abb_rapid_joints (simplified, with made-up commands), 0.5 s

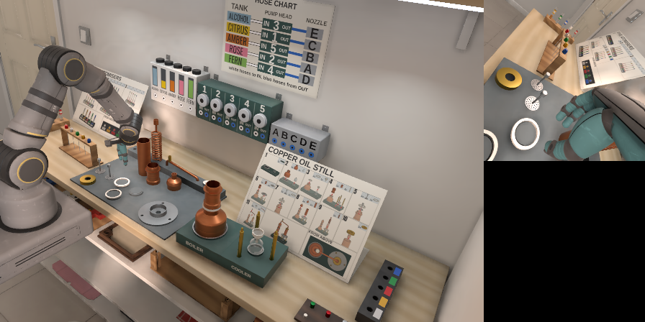R joints -4 29 1 115 65 34 -114, 462 130 888, 0 0 -100, 45 89 -1, 29, tips 13 18 105, 20 60 105, 5 60 106. Torso joints 572. Base. Camera -276 -867 1590, 73 48 -49, 59 -81 9
MoveAbsJ [-3.5,28.8,1.2,114.7,65.2,33.8,-114.1], v10, fine, tool0;
g_MoveTo 29.2;
Set_thumb [12.7,18.5,104.7];
Set_index [19.8,60.2,105.1];
Set_middle [5.2,60.3,105.5];
Set_torso [572.2];
Set_base [0.0,0.0,0.0];

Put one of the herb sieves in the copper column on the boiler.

MoveAbsJ [-12.0,41.2,5.9,101.5,58.5,34.3,-112.7], v200, fine, tool0;
g_MoveTo 29.3;
Set_thumb [12.8,18.3,105.0];
Set_index [19.6,60.6,105.7];
Set_middle [5.1,60.5,105.6];
